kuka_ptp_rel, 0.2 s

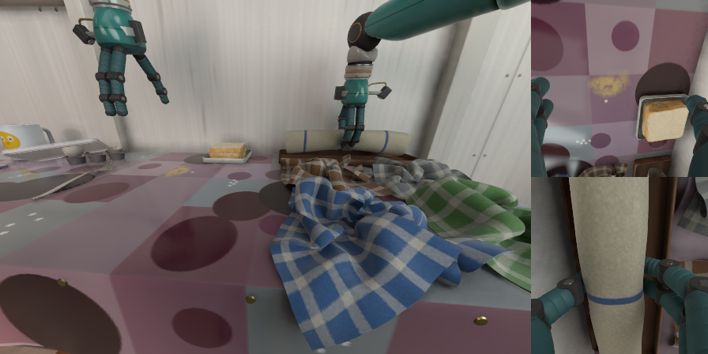R joints 116 40 -80 45 92 -83 -150, 714 -165 866, 14 -1 -99, -99 -1 -14, 41, tips 0 -33 145, 12 25 146, -12 25 147. L joints 116 82 -74 94 -83 88 39, 575 313 958, 17 0 -98, 98 -1 17, 126, tips 0 75 145, 12 -74 147, -12 -74 147. Torso joints 375. Base. Head 6 20. Camera 187 9 938, 93 9 -35, 10 -100 0

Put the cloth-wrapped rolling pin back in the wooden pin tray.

R: PTP_REL {A1 -0.40, A2 -0.41, A3 0.03, A4 -0.62, A5 -0.18, A6 0.39, A7 -0.30}
R: GRIP(26.6)
